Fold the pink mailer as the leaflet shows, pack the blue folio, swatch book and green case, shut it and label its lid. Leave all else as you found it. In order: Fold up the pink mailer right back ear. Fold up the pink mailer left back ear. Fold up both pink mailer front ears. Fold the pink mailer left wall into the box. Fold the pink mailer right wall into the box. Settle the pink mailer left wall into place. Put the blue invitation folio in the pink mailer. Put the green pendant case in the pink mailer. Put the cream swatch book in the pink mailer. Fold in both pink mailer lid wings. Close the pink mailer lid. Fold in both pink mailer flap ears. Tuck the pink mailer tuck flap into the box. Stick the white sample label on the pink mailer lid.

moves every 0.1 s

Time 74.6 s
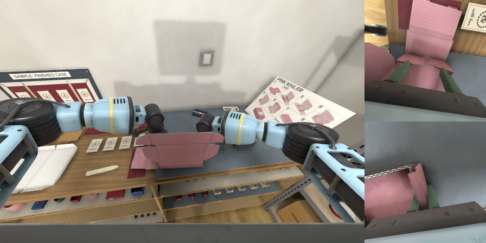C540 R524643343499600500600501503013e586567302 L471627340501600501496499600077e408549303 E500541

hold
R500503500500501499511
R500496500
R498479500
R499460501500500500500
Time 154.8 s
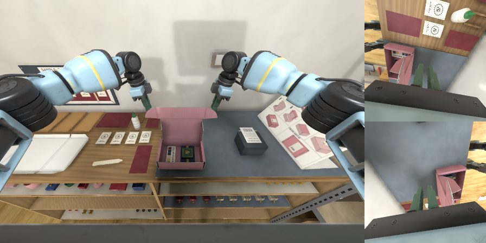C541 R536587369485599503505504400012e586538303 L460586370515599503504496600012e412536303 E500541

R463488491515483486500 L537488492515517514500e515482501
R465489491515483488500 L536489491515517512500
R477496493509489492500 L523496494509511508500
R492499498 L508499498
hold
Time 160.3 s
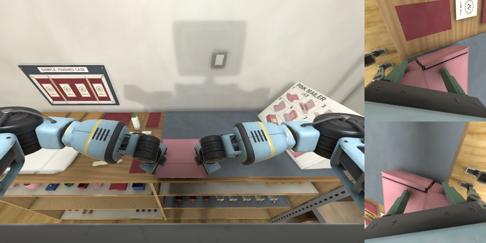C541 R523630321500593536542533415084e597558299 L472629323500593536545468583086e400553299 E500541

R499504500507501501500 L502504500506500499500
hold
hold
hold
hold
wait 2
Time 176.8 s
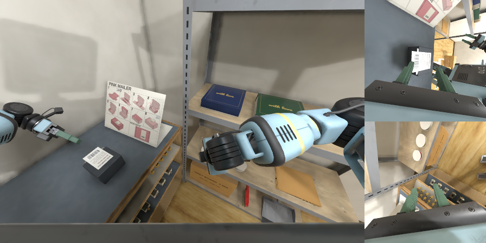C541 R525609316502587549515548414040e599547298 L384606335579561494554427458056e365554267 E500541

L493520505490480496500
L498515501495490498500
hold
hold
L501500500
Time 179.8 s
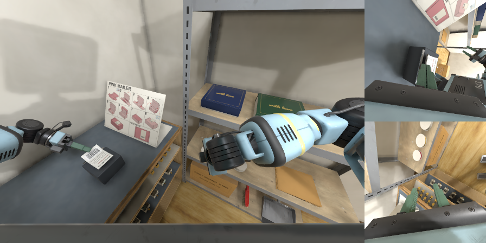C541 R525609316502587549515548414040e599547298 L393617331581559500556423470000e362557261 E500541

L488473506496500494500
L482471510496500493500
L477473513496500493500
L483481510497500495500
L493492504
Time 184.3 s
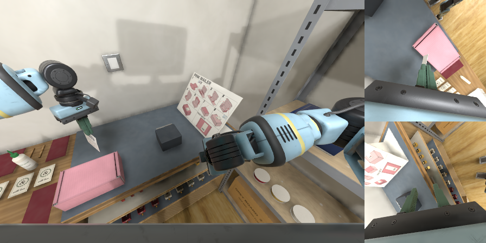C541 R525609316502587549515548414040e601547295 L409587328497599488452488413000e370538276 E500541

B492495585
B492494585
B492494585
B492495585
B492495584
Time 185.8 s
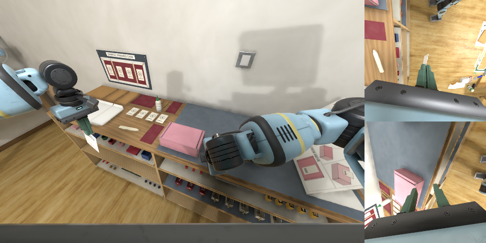C541 R525609316502587549515548414040e600547297 L409587328497599488452488413000e369538274 E500541

B496497542
B497498536
B497499530
B498499523
B499499516
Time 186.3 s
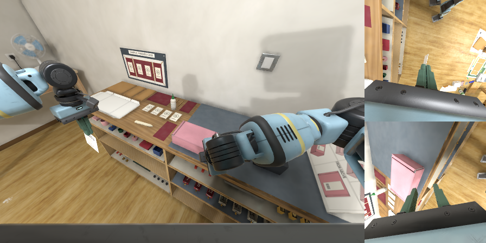C541 R525609316503587549515548414040e600547298 L409587328497599488452488413000e369539273 E500541

B499499510
hold
hold
hold
hold
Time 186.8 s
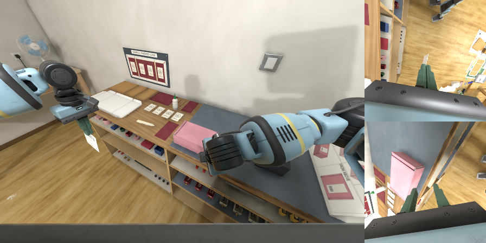C541 R525609316502587549515548414040e599547298 L409587328497599488452488413000e368539272 E500541

R505500508497503502460 L519504504507516505500
R510501516495507504500 L539508509515533510500
R514501520494508505500 L550510511518540512500
R513501520494508505500 L551509511517540513500e518497521
R511500520494508505500 L549509510516540514500e522495523
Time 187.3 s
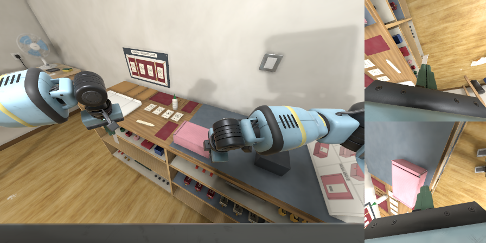C541 R530610324502591540501540409000e605547295 L430591333480596522411492454000e374538280 E500541

R510500520494508505500 L548508510514540515500e525496525
R511501520494508505500 L549508510512539516500e529498526
R512501520494508505500 L551508510512539517500e532498526
R512499520495508505500 L552507509512539518500e535497524
R512501519494508505500 L552509509512538520500e538498524
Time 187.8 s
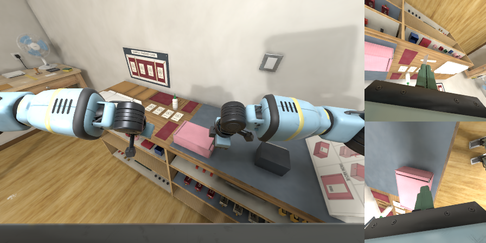C541 R537610335498595530484529406000e609548292 L457595339482580558409464520000e391536294 E500541

R511499519495508505500 L552507510513537522500e543496523
R511501519494508505500 L551508510513535524500e547496522
R511501520494508505500 L551508511514533525500e549495519
R512500520494508505500 L552508512515533526500e551496515
R511499519495508505500 L551508513518530528500e556498511
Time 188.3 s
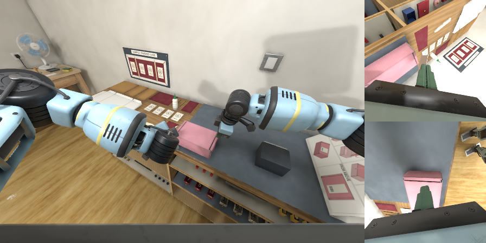C541 R543610345493598519467516407000e610549291 L485600345496555584461422549000e417534304 E500541

R511500519494508505500 L550509513522527529500e562502509
R511500520494508505500 L550509513524524528500e562506505
R511502519494508505500 L551510513523522526500e551518503
R511499520495508505500 L550510512515514517500e540526500
R507501519494507505500 L545517511505505506500e528537499
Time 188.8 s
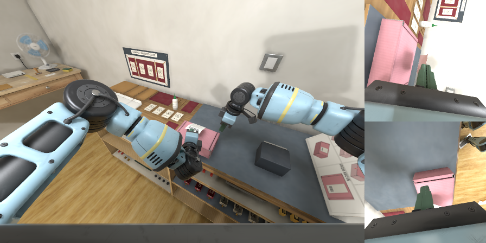C541 R549610356486599510453502412000e608551293 L512605352512524596513403522000e446541307 E500541

R491501520497505503500 L533528510501501500500e516547498
R473503520 L518539507e508550497
R463504520 L506535504e501542496
R463504520 L500523503e496530496
R469513517500500500500 L498511501e495516498
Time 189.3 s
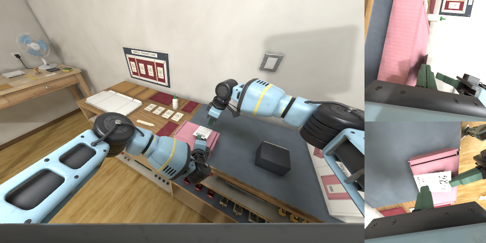C541 R534612367485598509450500413000e593552301 L520620355512524596513403522000e451562305 E500541

R476522513 L499505500
R487517508
R496504504
R500500500
L500501499
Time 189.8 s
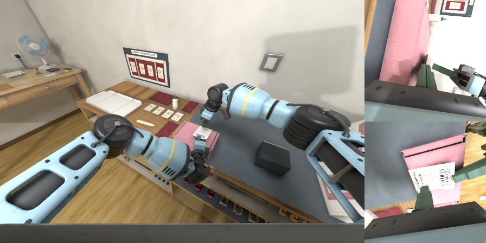C541 R529618370485598509450500413000e584556304 L520621355512524596513403522000e450564305 E500541

hold
hold
hold
R500499501
hold
hold
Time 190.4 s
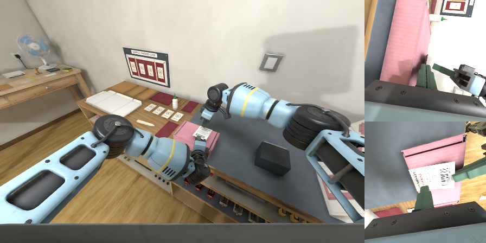C541 R529618370485598509450500413000e584556304 L519621354512524596513403522000e450564305 E500541

hold
L495498498
L491497496
L490499496
L491502497
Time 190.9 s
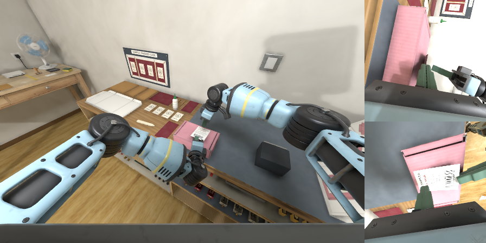C541 R529618370485598509450500413000e584556304 L517620353512524596513403522000e448563305 E500541

L495503498
hold
hold
hold
R500509500
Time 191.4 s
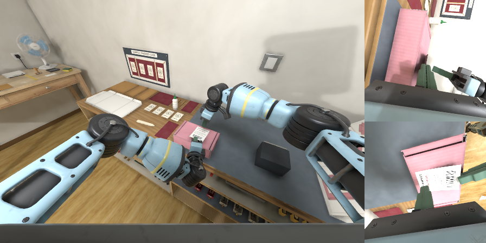C541 R529618370485598509450500413000e584556304 L515621353512524596513403522000e447564305 E500541

R501518500 L500500499
R500520500
R500514501
R500511500
R500509500
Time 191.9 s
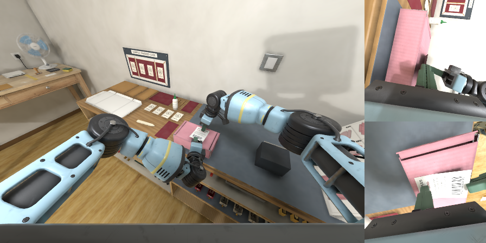C541 R529626370485598509450500413000e583560304 L515621352512524596513403522000e447564305 E500541

R500505500
hold
hold
hold
L500498500500500500512
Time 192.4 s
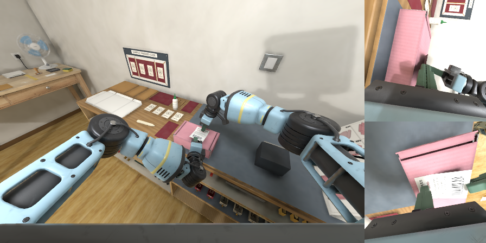C540 R529626370485598509450500413000e582560304 L515621352512524596513403522000e447564306 E500541

R500503500
L498498496
L494499490
L489499480
R500501500 L482496477500500500528e488494502
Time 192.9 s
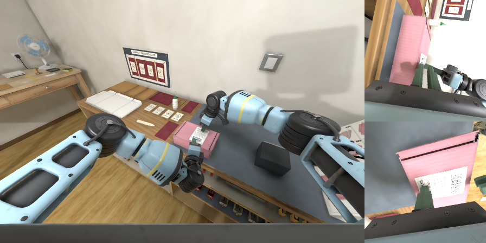C541 R529626370485598509450500413000e582560304 L512620346512524596513403523019e445563306 E500541

R499495498 L468490486e475485504
R496488494 L455483500e460478504
R490488484e509490498 L451479513e448480500
R485496475e510493497 L452478522e444484495
R490508481 L454478526e446483492
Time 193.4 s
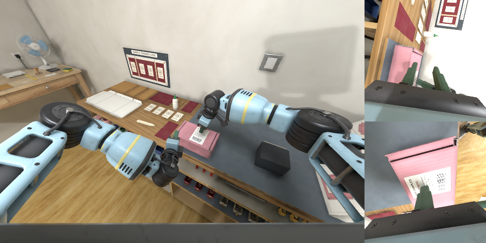C541 R525623363485598509450500413000e586558303 L489611351512524596513403522040e423555307 E500541

R496515493 L458480525e449489489
R500512500 L474487516e466496491
R500503500
R499494498
R497488494 L501501500
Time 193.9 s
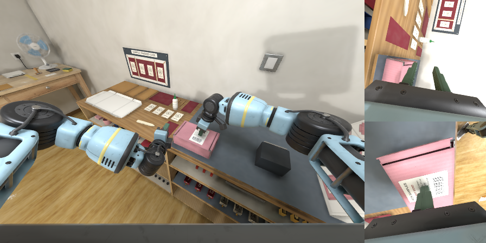C541 R524625361485598509450500413000e586559302 L480606355512524596513403523040e408551303 E500541

R491489484
R485497475
R489507482
R496514494
R500512499
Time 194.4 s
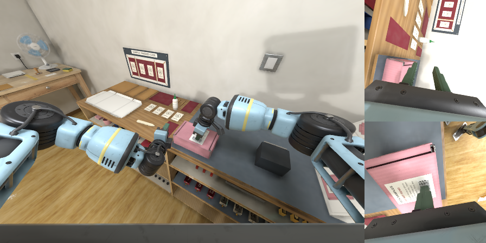C541 R520626354485598509450500413000e588559302 L480606355512524596513403522040e409551303 E500541

R500503500
R500493500 L500500500
R502482499500500500540
R509467494e513480497
R518461486
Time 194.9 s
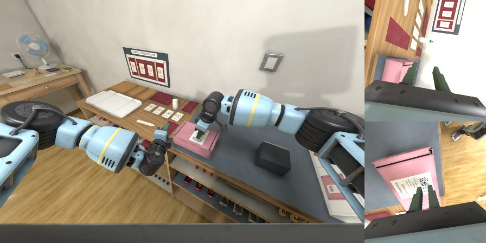C541 R522617352485598509450500413022e591556301 L480606356512524596513403522040e409551303 E500541

R529465477
R536478470
R539482467
R537484468
R523490479
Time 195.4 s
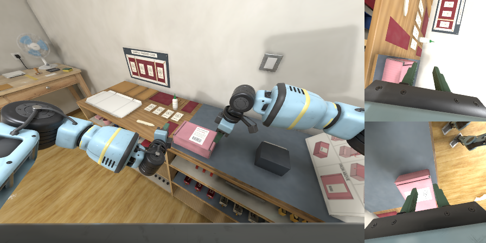C541 R540605337484598509450500414040e612549290 L480606356512524596513403522040e409551303 E500541

hold
hold
hold
hold
hold
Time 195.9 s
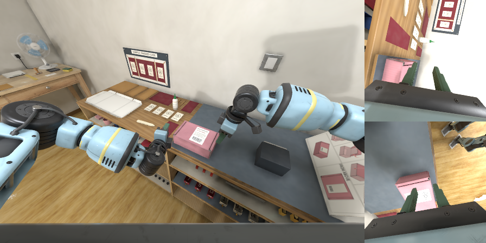C541 R541605336484598509450500413040e614549289 L480606356512524596513403522040e409551303 E500541

hold
hold
hold
hold
hold
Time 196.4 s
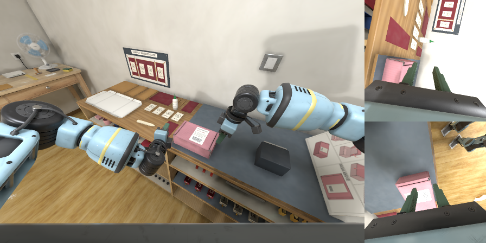C541 R541605336484598509450500413040e614549289 L480606356512524596513403522040e409551303 E500541

hold
hold
hold
hold
hold
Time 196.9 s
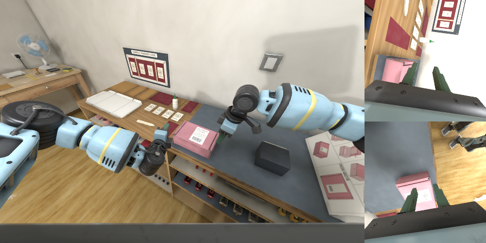C541 R541605336484598509450500413040e614549289 L480606356512524596513403522040e409551303 E500541

done
